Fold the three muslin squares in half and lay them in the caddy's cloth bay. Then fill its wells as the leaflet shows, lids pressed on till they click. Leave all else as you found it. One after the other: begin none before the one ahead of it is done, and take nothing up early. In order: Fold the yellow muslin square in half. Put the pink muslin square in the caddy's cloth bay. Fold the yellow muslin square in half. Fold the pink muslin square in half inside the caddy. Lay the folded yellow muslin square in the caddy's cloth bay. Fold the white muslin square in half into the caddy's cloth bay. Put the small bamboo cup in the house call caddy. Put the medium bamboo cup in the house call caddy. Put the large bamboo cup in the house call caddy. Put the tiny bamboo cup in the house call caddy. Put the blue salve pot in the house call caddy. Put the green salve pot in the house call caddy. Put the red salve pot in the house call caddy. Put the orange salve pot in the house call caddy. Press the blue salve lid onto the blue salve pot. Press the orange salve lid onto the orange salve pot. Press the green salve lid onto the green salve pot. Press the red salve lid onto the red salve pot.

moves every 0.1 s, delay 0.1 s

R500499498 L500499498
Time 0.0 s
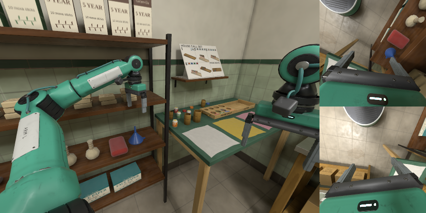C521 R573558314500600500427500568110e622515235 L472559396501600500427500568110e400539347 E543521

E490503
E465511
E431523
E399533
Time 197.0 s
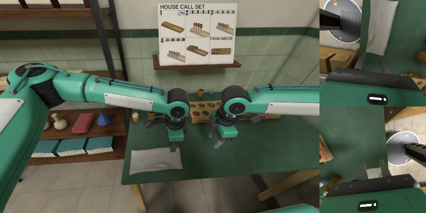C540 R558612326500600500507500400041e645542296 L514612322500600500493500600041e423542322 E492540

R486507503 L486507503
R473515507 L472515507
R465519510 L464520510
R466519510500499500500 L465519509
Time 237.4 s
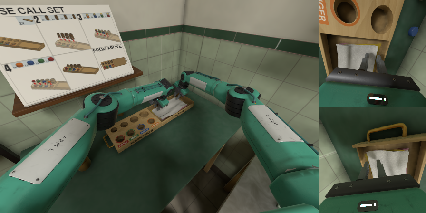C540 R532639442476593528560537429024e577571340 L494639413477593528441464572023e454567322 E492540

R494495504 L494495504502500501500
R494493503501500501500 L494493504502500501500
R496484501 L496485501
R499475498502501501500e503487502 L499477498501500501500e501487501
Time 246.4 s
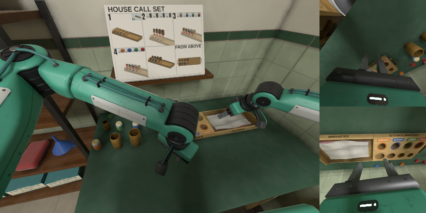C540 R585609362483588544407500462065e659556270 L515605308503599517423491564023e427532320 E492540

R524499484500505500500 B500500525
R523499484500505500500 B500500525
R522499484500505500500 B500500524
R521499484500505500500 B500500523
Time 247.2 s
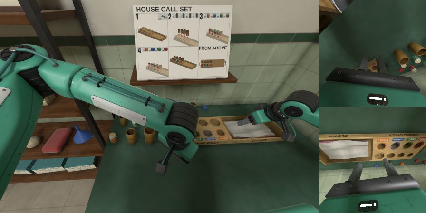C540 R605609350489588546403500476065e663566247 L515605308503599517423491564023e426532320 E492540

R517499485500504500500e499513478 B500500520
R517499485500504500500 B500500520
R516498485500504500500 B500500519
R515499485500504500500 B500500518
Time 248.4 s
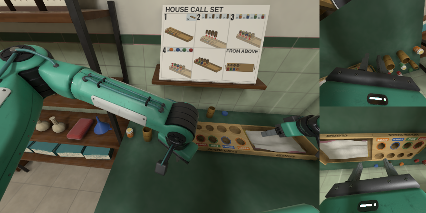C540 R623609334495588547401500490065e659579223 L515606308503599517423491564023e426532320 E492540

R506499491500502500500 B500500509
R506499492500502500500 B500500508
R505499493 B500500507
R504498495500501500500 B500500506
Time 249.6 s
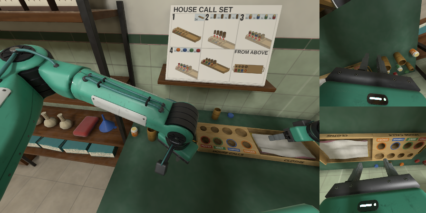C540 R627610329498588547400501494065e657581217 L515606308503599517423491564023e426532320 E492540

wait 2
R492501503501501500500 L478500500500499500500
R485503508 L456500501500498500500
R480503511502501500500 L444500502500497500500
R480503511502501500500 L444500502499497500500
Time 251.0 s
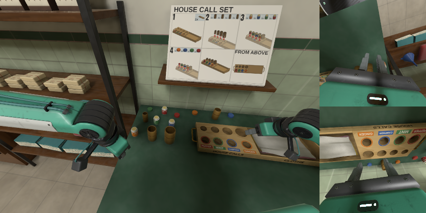C540 R610615340500586552400501499065e662574235 L462607311501599515417493555023e370537293 E492540

R482504510502501501500 L447500502500497500500e461511449
R482504510502502500500 L447501502500497501500e465514449
R482504511 L447501503500497501500e469514448
R481504511502501500500 L447501503499497500500e474514448
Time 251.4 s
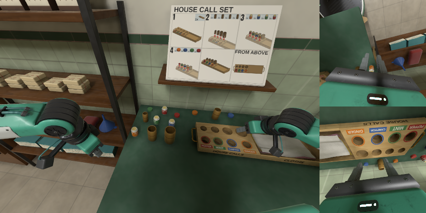C540 R603617345501584554400500501065e663569245 L440607312501599515415493552023e353542271 E492540

R482504510502501501500 L447500502499497500500
R483505510502501500500 L447500502500497500500
R483504510502501500500 L448500502500497501500
R484504510 L452501502500497501500
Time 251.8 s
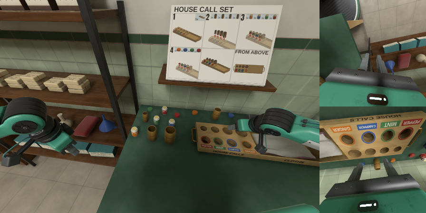C540 R596619350502583556400500503065e663564256 L417607313501599514413494548023e343549249 E492540

R490502506501501500500 L469500502
L488499500
hold
hold
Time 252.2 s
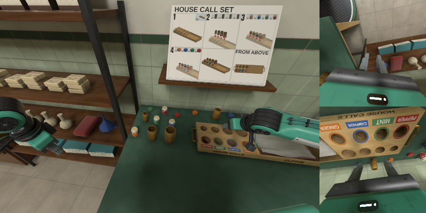C540 R591620353503582557400501504065e662561263 L404608314500599514411493546023e341553238 E492540

R500499499
L500500499
L500500500
L501500500
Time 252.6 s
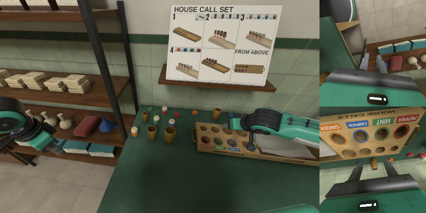C540 R591620353503582557400500504065e661561263 L404608314499599514411493546023e341553238 E492540

L501500500
hold
hold
R501502513501501500500
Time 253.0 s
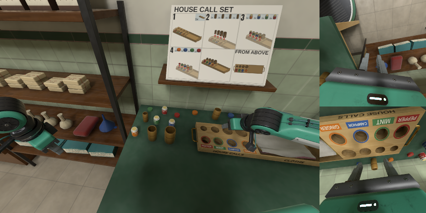C540 R591620353503582557400500504065e661561263 L404608314499599514411493546023e341553238 E492540

R502506528503502500500
R503507536504502500500
R503507535504502500500
R503506533504503500500
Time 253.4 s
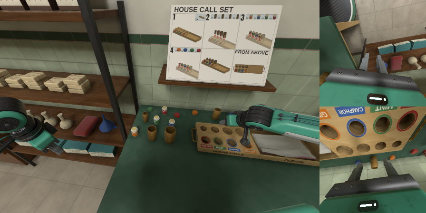C540 R592622363504580560400500506065e659558271 L404608314499599514411493546023e341552238 E492540

R502506532504502500500
R502506528503501500500
R503507522
R503507518
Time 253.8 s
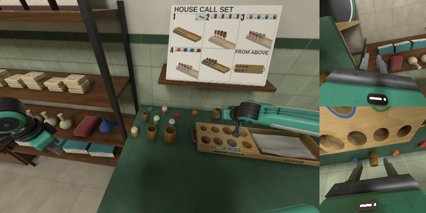C540 R593626377506577563400500509065e656556281 L404608314499599514411493546023e341553238 E492540

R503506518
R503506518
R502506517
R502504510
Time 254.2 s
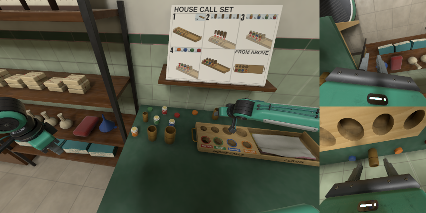C540 R594629385506577564400500509065e653556287 L404608314499599514411493546023e341553238 E492540

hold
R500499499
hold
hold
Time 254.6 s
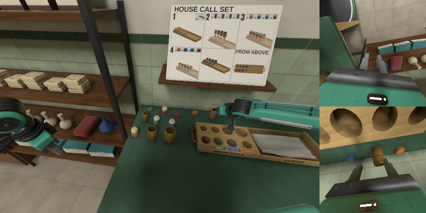C540 R595630388506577564400500509065e652556289 L404608314499599514411493546023e341553238 E492540

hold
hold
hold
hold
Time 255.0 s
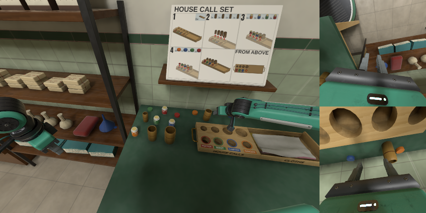C540 R595630388506577564400500509065e652555289 L404608314499599514411493546023e341553238 E492540

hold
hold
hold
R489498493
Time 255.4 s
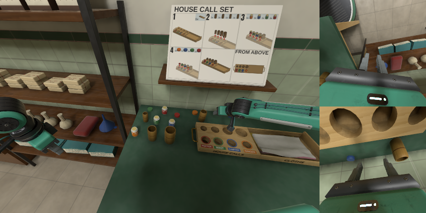C540 R595630388506577564400500509065e652555289 L404608314499599514411493546023e341553238 E492540

R477498487
R471498485
R472498486e491495515
R475500493e489495518
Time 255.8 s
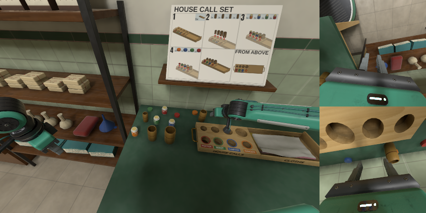C540 R587630384506577564400500509065e651556292 L404608314499599514411493546023e341553238 E492540

R479501500
R481503504
R482502505
R481503505
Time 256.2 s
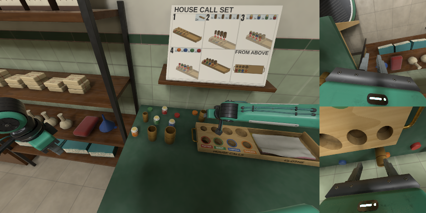C540 R578631383506577564400500509065e646555299 L404608314499599514411493546023e341553238 E492540

R482503504
R489501502
hold
hold
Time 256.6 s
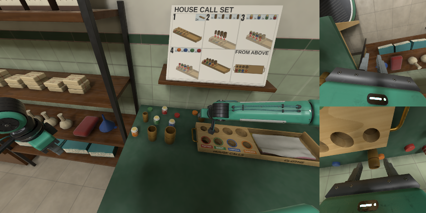C540 R571632385506577564400500509065e642555305 L404608314499599514411493546023e341553238 E492540

hold
hold
R500500500
R501500500
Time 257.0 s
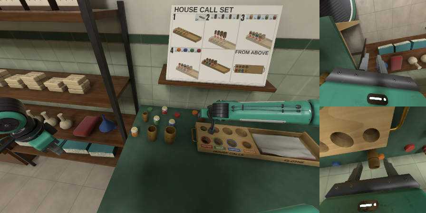C540 R571632385506577564400500509065e642555305 L404608314499599514411493546023e341553238 E492540

hold
hold
hold
R501504507
R501508514
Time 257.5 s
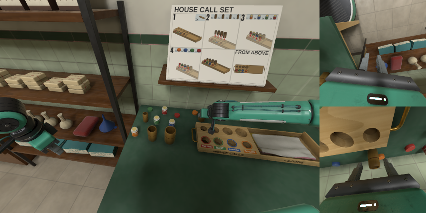C540 R571632385506577564400500509065e642555305 L404608314499599514411493546023e341553238 E492540

R501510518
R501509517e491500511
R502510516e489501512
R502509515 Le500498501
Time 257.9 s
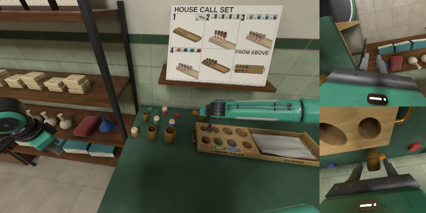C540 R572637392506577564400500509065e639556308 L404608314499599514411493546023e341553238 E492540

R502506510
hold
hold
hold
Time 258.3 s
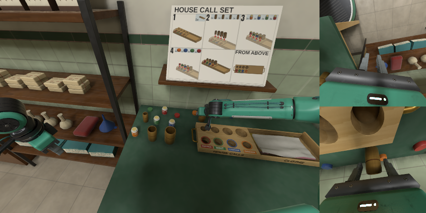C540 R572640397506577564400500509065e636556311 L404609314499599514411493546023e341552238 E492540

hold
hold
R500499499500500500497
hold
R500499499500500500497
